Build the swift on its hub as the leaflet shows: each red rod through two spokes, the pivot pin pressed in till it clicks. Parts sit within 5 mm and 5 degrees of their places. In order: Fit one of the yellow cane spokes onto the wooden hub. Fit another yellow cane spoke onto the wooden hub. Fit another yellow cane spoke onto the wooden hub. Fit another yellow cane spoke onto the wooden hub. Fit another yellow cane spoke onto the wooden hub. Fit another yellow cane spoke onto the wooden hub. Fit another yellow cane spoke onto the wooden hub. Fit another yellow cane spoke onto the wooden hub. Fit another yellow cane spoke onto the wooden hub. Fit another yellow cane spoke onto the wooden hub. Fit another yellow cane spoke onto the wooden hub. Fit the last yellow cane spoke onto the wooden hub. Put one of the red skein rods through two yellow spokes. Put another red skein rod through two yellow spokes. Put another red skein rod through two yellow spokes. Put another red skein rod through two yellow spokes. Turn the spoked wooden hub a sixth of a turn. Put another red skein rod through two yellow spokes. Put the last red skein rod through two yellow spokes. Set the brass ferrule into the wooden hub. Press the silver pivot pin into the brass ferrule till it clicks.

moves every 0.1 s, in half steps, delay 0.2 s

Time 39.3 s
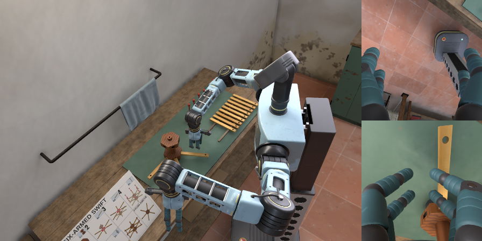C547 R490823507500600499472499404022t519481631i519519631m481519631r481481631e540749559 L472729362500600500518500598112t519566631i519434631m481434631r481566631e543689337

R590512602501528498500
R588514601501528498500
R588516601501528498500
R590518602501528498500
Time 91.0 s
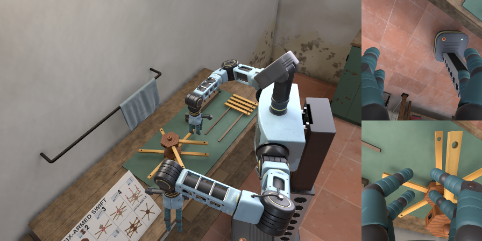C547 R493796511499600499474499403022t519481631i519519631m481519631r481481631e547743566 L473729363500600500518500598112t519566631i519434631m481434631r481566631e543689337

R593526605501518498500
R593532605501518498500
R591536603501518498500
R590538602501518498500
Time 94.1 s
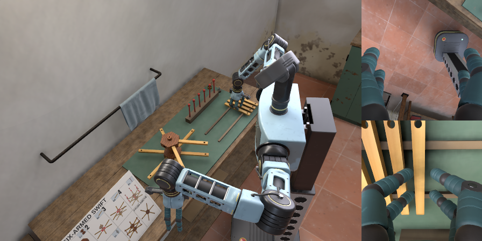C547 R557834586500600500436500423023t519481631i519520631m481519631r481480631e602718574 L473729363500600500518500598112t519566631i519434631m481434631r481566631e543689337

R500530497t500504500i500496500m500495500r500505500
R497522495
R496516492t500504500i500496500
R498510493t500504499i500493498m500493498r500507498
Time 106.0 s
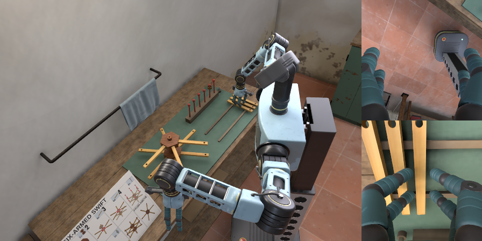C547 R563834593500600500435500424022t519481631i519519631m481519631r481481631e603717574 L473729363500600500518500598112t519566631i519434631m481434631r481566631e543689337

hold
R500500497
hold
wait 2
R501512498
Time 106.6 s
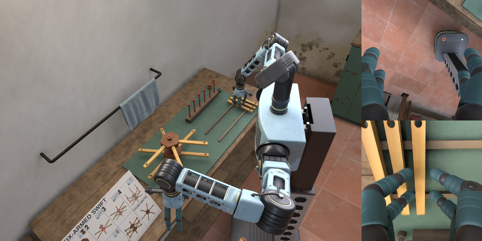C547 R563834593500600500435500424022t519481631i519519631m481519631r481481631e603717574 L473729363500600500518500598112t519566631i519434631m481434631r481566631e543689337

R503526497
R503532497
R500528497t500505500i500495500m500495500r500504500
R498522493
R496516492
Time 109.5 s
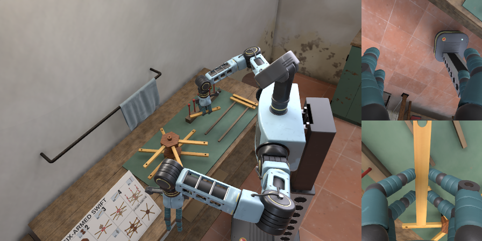C547 R503806550500600499534499406011t519486629i519514630m481513630r481486630e573736576 L473729363500600500518500598112t519566631i519434631m481434631r481566631e543689337

R412494430500450503500
R422496434499452502500
R442498445499458502500
R462500458500468503500
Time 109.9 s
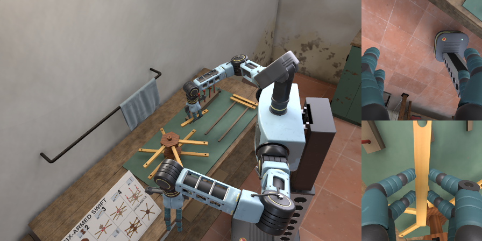C547 R487804539501600500560500420011t519486629i519514630m481513630r481486630e556743570 L472729363500600500518500598112t519566631i519434631m481434631r481566631e543689337

R479500475500480503500
hold
hold
hold
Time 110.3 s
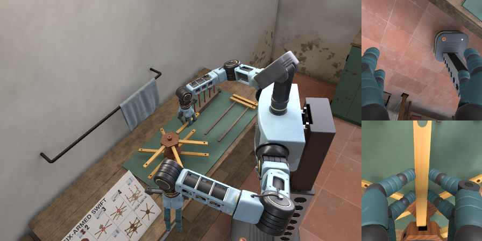C547 R478804531500600500575500434011t519486629i519514630m481513630r481486630e547745565 L472729363500600500518500598112t519566631i519434631m481434631r481566631e543689337

hold
Rt499520490i500467479r500532480
hold
R504500501
R506500502
hold
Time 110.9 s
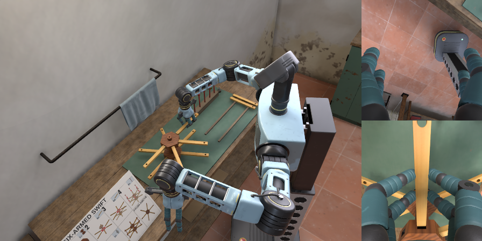C547 R478804530500600500576500435011t518486629i519514630m481513630r481486630e547745565 L472729363500600500518500598112t519566631i519434631m481434631r481566631e543689337

hold
hold
R497498497500500497500
R492498494498498496500
R487500487
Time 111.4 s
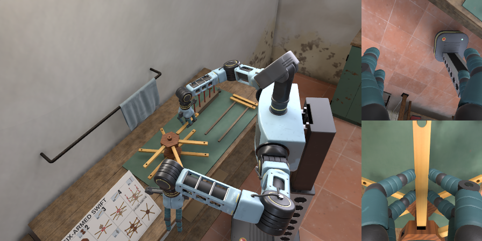C547 R478805531500600500576500435011t518486629i519514630m481513630r481486630e547745565 L473729363500600500518500598112t519566631i519434631m481434631r481566631e543689337

R487500484
R484500479
R481498476
R479498475
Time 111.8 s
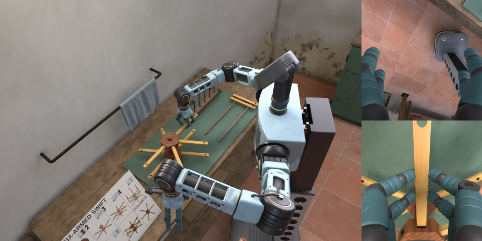C547 R476805529502600499577498436011t518486629i519514630m481513630r481486630e544745563 L472729363500600500518500598112t519566631i519434631m481434631r481566631e543689337

R482498472500502500500
R493498474500510500500
R508498475502520501500
R520498472500534503500
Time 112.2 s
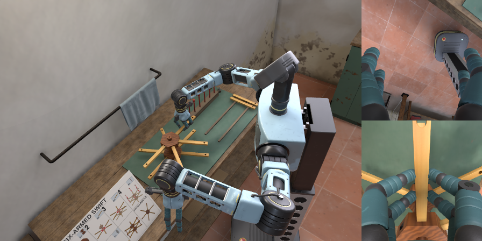C547 R473805525502600499577498436011t518486629i519514630m481513630r481486630e540746560 L473729363500600500518500598112t519566631i519434631m481434631r481566631e543689337

R529500467499542502500
R532500461500548500500
R530500457500550500500
R527500455500552500500
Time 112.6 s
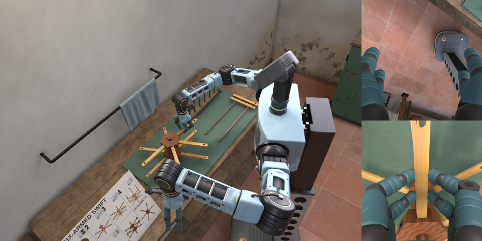C547 R475805520501600499565499424011t518486629i519514630m481513630r481486630e540747560 L473729363500600500518500598112t519566631i519434631m481434631r481566631e543689337

R522498454498552499500
R519498451498552499500e489504488
R517498451498552499500e487508484
R512500450500552500500e484508482
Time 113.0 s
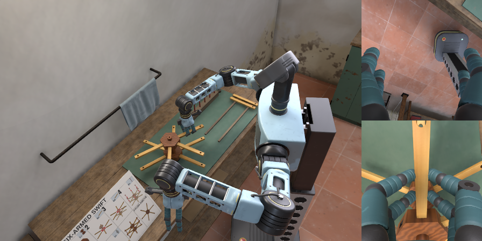C547 R479805513501600499541499409011t518486629i519514630m481513630r481486630e541749559 L473729363500600500518500598112t519566631i519434631m481434631r481566631e543689337

R509500451500552500500
R505500450500552500500
R502500450500550500500
R500500456500544500500
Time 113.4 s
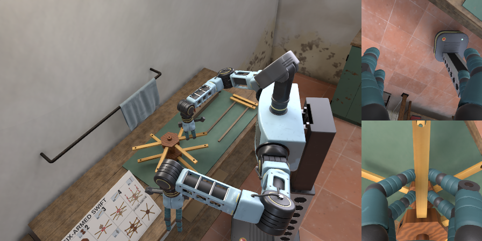C547 R481805505501600499512499401011t518486629i519514630m481513630r481486630e538751556 L473729363500600500518500598112t519566631i519434631m481434631r481566631e543689337

R498498465499536502500
hold
R498498496500506500500t500515494i500474486m500475487r500525487
Rt500505498i500490496m500491496r500509496
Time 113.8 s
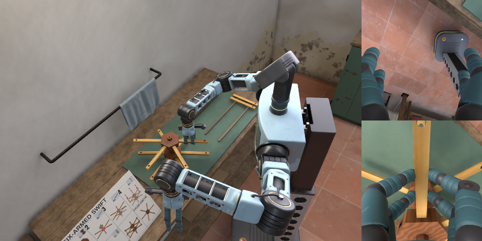C547 R481805497500600499486499401011t518486629i519514630m481513630r481486630e535753552 L473729362500600500518500598112t519566631i519434631m481434631r481566631e543689337

Rt500499500i500501500m500501500r500499500
Rt500497500i500503500m500503500r500497500
Ri500503500m500503500
hold
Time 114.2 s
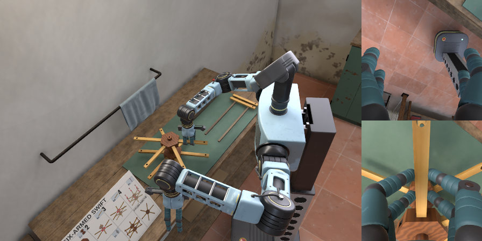C547 R481805497500600499483499401014t518485630i519515630m481514630r481484630e535753551 L473729362500600500518500598112t519566631i519434631m481434631r481566631e543689337

Rr500499500
Rt500498500i500502500m500503500r500499500
Rt500497501i500503501m500503501r500498501
Rm500503501r500497501
Rt500498501
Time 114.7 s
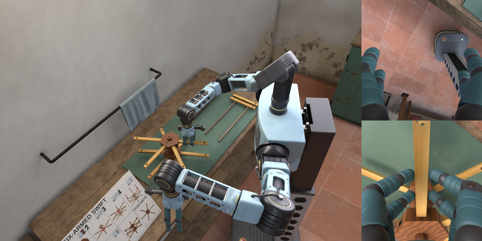C547 R481805497500600499483499401020t518482630i519518630m481518630r481482630e535753551 L472729362500600500518500598112t519566631i519434631m481434631r481566631e543689337

Ri500502500m500502500
hold
Rt500499500i500501500m500501500
hold
R504490501t500503499i500496499m500496499r500504499
R503472503t500511497i500484495m500485495r500515495
R514458514499502502500t500505499i500492498m500492498r500508498
R532452537500506500500t500512496i500481493m500481493r500518493
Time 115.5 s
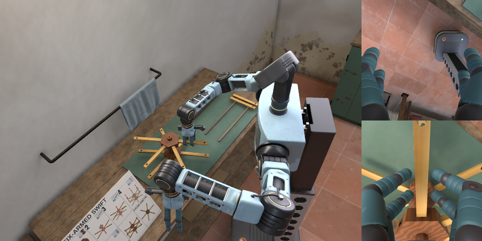C547 R481804497500600499483499401025t518479631i519521631m481521631r481480631e535753551 L472729362500600500518500598112t519566631i519434631m481434631r481566631e543689337

R556460564500510500500t500494502i500508503m500507503r500492503
R575476588500512500500
R590492602498514499500m500512504
R594500609500516497500
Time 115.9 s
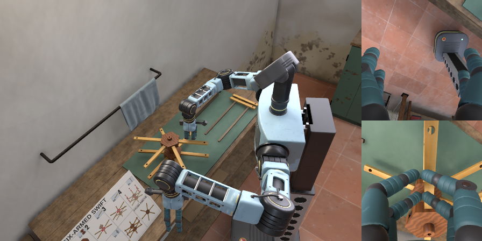C547 R484797501500600499481499402001t518489628i519507627m481507627r481493627e538750557 L472729362500600500518500598112t519566631i519434631m481434631r481566631e543689337

R596506610501518498500
R596510610501518498500
R597516608501516498500
R597520608501516498500
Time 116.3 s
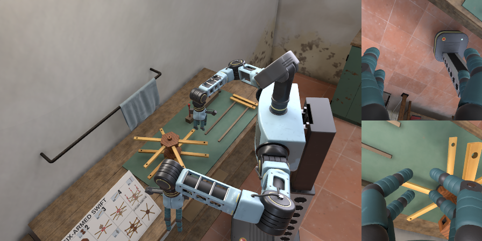C547 R499797518499600498472498404022t518480631i519519631m481519631r481481631e557746570 L473729363500600500518500598112t519566631i519434631m481434631r481566631e543689337

R596526607501516498500
R594530606501518498500
R593534605501516498500
R591534606501516498500
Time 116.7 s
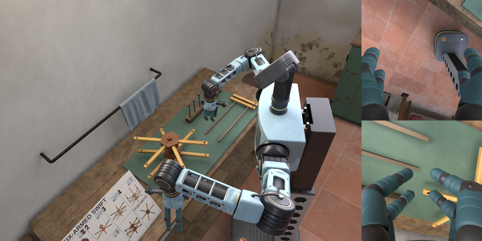C547 R514800536499600499463498407023t518480631i519519631m481519631r481481631e579734577 L473729363500600500518500598112t519566631i519434631m481434631r481566631e543689337

R593536605501516498500
R593536605501518498500e569430476
R593536605501518498500e562442476
R591536606500518500500
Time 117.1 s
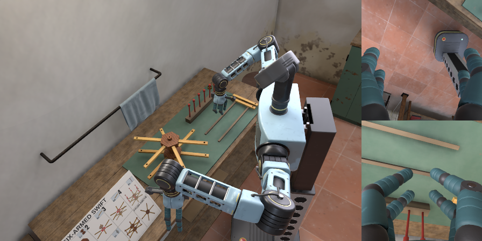C547 R529806554500600499455499411023t518480631i519519631m481519631r481481631e596719576 L473729363500600500518500598112t519566631i519434631m481434631r481566631e543689337

R591536606500516500500
R593538605503516500500
R591544603503516500500
R589552599503516500500
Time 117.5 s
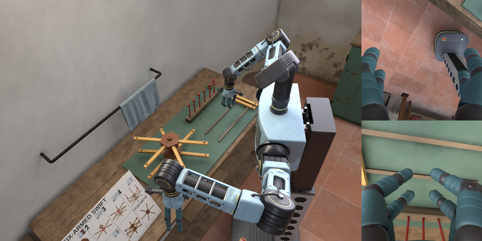C547 R544812571500600498446498416023t518480631i519519631m481519631r481481631e605710572 L473729363500600500518500598112t519566631i519434631m481434631r481566631e543689337

R583564594501514498500
R578578588501512498500
R566578575503508500500
R551568558503506500500
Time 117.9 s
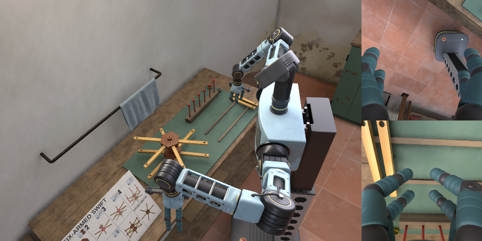C547 R558821588500600499439499421023t518480631i519519631m481519631r481481631e606709571 L473729363500600500518500598112t519566631i519434631m481434631r481566631e543689337

R535548536503504500500
R519526518
hold
hold
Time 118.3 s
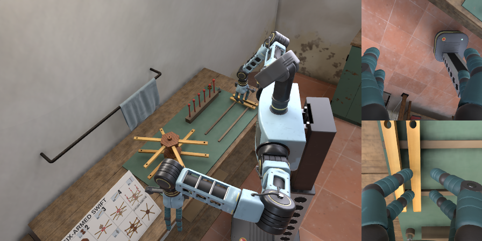C547 R568833599500600499435499424023t518480631i519519631m481519631r481481631e603715573 L473729363500600500518500598112t519566631i519434631m481434631r481566631e543689337

hold
hold
hold
R500500497
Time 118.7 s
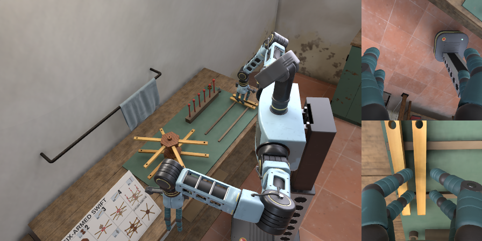C547 R569834600500600500435500424023t518480631i519519631m481519631r481481631e603716574 L473729363500600500518500598112t519566631i519434631m481434631r481566631e543689337

hold
hold
R500498497
hold
hold
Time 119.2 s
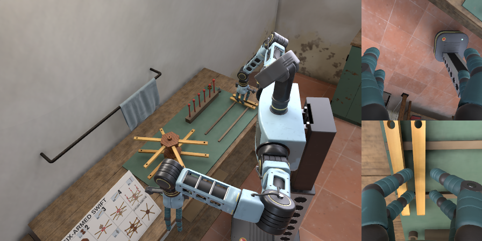C547 R568834599500600500435500424023t518480631i519519631m481519631r481481631e603716574 L473729363500600500518500598112t519566631i519434631m481434631r481566631e543689337

hold
R503512500
R503526500
R501532498
R500530497t500505500i500495500m500495500r500505500
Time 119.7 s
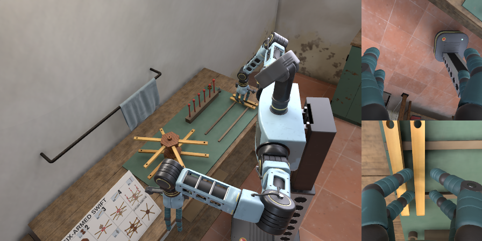C547 R568835599500600500435500424023t518480631i519519631m481519631r481481631e602716574 L473729363500600500518500598112t519566631i519434631m481434631r481566631e543689337

R497522495
R496516492t500501500i500498500m500499500r500501500
R498510493t500509496i500485494m500486494r500515494
R499502494t500518492i500473486m500473486r500527486
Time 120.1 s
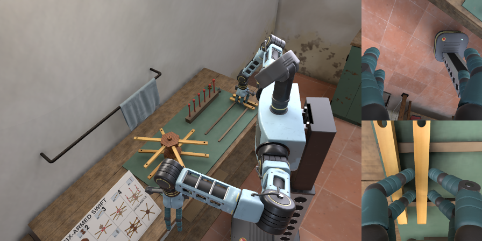C547 R568840599500600500435500424016t518484631i519516631m481516631r481484631e600719575 L473729363500600500518500598112t519566631i519434631m481434631r481566631e543689337

R500484497t500523488i500466479m500466480r500534479
R498462496500498500500r500534479
R494440492t500522489m500467480
R486424483500494500500i500467479
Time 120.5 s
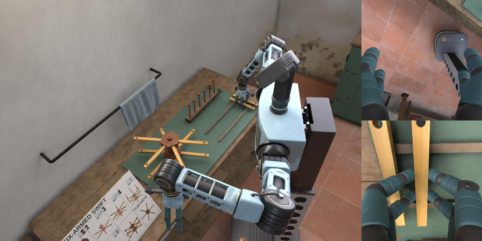C547 R567840598500600500435500424012t518486630i519514630m481514630r481486630e600720575 L473729363500600500518500598112t519566631i519434631m481434631r481566631e543689337

R463424467500482500500t500521489
R437434451500468500500e516478490
R416444439500458500500e505494497
R407450434500454500500
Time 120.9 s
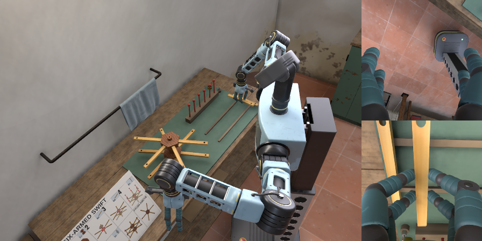C547 R563828595500600500440500420011t518486630i519514630m481514630r481486630e604713573 L473729363500600500518500598112t519566631i519434631m481434631r481566631e543689337

R404452431499452502500
R405452430499452502500
R403454428499452502500
R405454430500452500500
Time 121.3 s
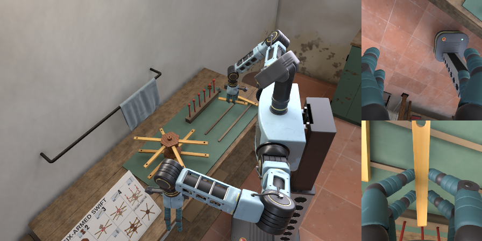C547 R548820584500600500462500407011t518486630i519514630m481514630r481486630e604713573 L472729363500600500518500598112t519566631i519434631m481434631r481566631e543689337

R405458430500452500500
R403460428500452500500
R403464428499454502500
R403468428499454502500
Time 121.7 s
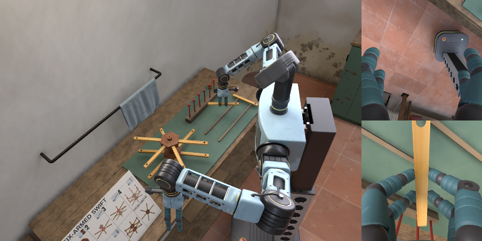C547 R532812573501600500489500401011t518486630i519514630m481514630r481486630e599718575 L473729363500600500518500598112t519566631i519434631m481434631r481566631e543689337

R403474428499452502500
R403478428500452503500
R403482428500452500500
R403484428502452501500
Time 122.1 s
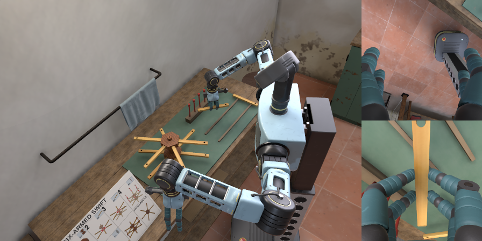C547 R516808561501600500516500401011t518486630i519514630m481514630r481486630e588727577 L473729363500600500518500598112t519566631i519434631m481434631r481566631e543689337

R402488427500452500500e397556480
R403490426499452502500
R405492427500452503500
R408492429500454503500
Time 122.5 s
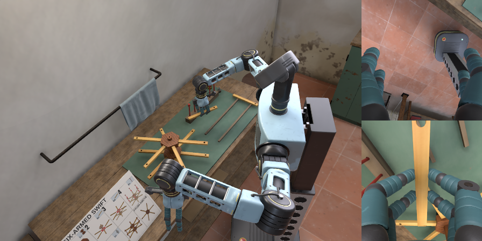C547 R499805549501600500543499410011t518486630i519514630m481514630r481486630e572739576 L473729363500600500518500598112t519566631i519434631m481434631r481566631e543689337

R417494431500454503500
R428496436500454503500
R448500447502462501500
R465500461502470501500
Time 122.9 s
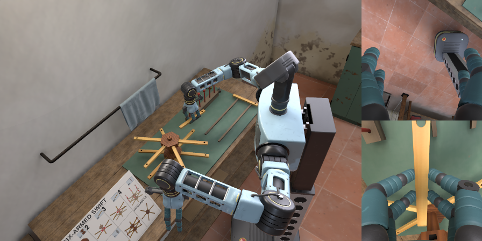C547 R484804538500600500565499424011t518486629i519514630m481514630r481486630e555745570 L472729363500600500518500598112t519566631i519434631m481434631r481566631e543689337

R482500478
R493500489499492502500
hold
hold
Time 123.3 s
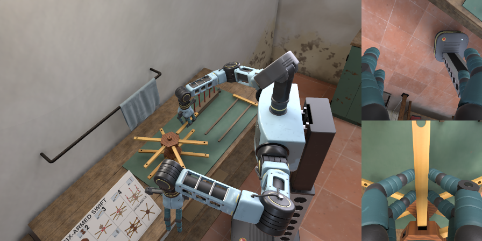C547 R478804531500600500577500436011t518486629i519514630m481514630r481486630e547747564 L472729363500600500518500598112t519566631i519434631m481434631r481566631e543689337

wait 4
R503498503
hold
R503498503
hold
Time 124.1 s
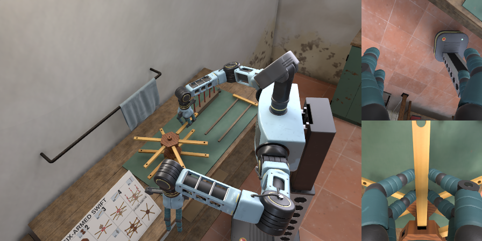C547 R477805531500600500577500436011t518486629i519514630m481514630r481486630e547747564 L472729363500600500518500598112t519566631i519434631m481434631r481566631e543689337

hold
R498500496498498499500
R494500492
R490500487
R488500483
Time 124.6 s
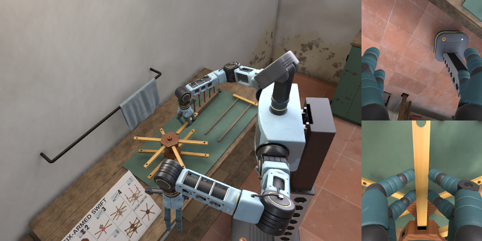C547 R477805531500600499577499437011t518486629i519514630m481514630r481486630e547747564 L473729363500600500518500598112t519566631i519434631m481434631r481566631e543689337

R485500477
R482498475
R480498473500500500500
R482498475500502500500
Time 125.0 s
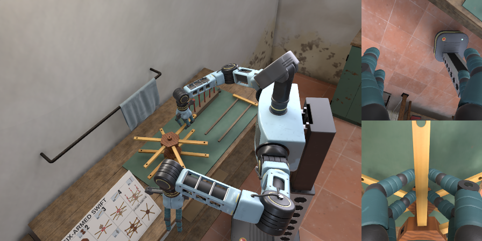C547 R475805528501600499578499437011t518486629i519514630m481514630r481486630e544748562 L472729363500600500518500598112t519566631i519434631m481434631r481566631e543689337

R492498475500508500500t500520490m500467479
R506498477500518500500
R519498474500530500500
R527498470500538500500
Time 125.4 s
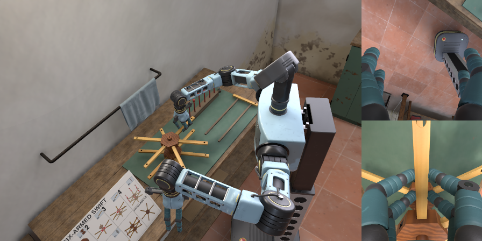C547 R472805524501600499576499435011t519486630i519514630m481514630r481486630e540748559 L472729363500600500518500598112t519566631i519434631m481434631r481566631e543689337

R531498466500544500500
R530500463500544500500
R526500462499546502500
R525498461499546502500
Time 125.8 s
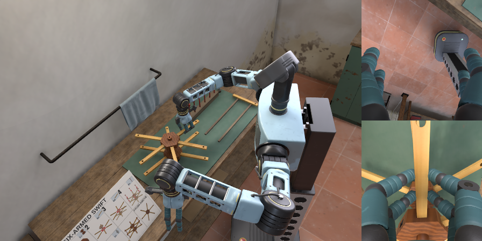C547 R476805519501600499560499420011t519486630i519514630m481514630r481486630e541750559 L473729363500600500518500598112t519566631i519434631m481434631r481566631e543689337

R521498458498546499500
R519498458498546499500
R516498456500546500500
R513500456500546500500
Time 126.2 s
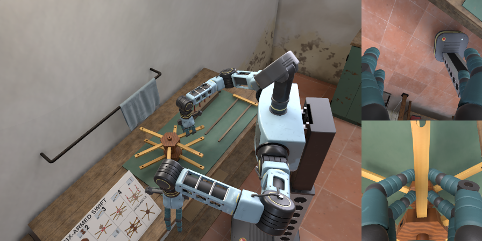C547 R480805512500600499537499407011t519486630i519514630m481514630r481486630e541752558 L473729363500600500518500598112t519566631i519434631m481434631r481566631e543689337

R511500455500546500500e486508483
R508498455500546500500
R504498454499546502500
R502498457499544502500
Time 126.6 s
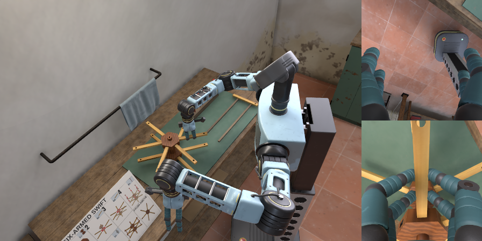C547 R481805505500600499511499401011t519486630i519514630m481514630r481486630e540754556 L473729363500600500518500598112t519566631i519434631m481434631r481566631e543689337

R499498460497540500500
R499498470498532499500
R498498483500518500500
R500500497500504500500t500515494i500473486m500474486r500527486
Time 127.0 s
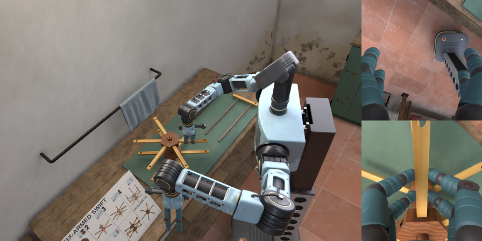C547 R481805498500600498486498401011t519486630i519514630m481514630r481486630e537756552 L472729363500600500518500598112t519566631i519434631m481434631r481566631e543689337

Rt500505498i500490496m500490496r500510496
Rt500499500i500501500m500501500r500499500
R503498503t500497500i500503500m500503500r500497500
Rt500497500i500504500m500503500r500497500
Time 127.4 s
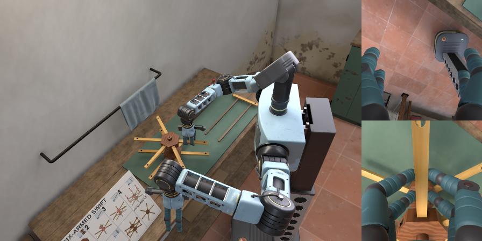C547 R481805497500600498482499402013t519485630i519514630m481514630r481485630e536756550 L472729362500600500518500598112t519566631i519434631m481434631r481566631e543689337

hold
hold
Rt500499500i500502500m500503500r500498500
Rt500498500i500503500r500497500
Rt500498501m500503501
